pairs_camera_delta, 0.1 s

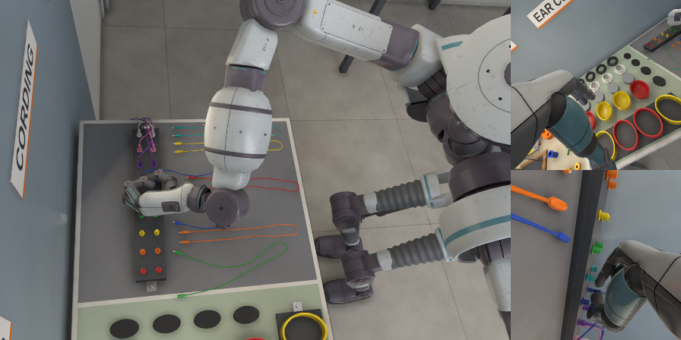R -280 19 1103, -56 -54 63, -82 39 -41, 2, tips 24 42 133, 27 75 135, 8 54 93. L 217 433 757, -19 45 87, 98 -1 22, 119, tips 21 14 152, 30 -130 154, 6 -130 154. Base. Camera 1068, 19 -45 -87

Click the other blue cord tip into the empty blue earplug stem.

R: position x=+10 y=+0 z=-18 rotation rx=-1.6 ry=+1.1 rz=+0.8 grip=-1 thumb thumb_x=+0 thumb_y=-1 thumb_z=+0 index index_x=+0 index_y=+0 index_z=+0 middle middle_x=+0 middle_y=+0 middle_z=+0 | L: position x=+0 y=+0 z=+0 | base forward=+0 left=+0 turn_left=+0.0
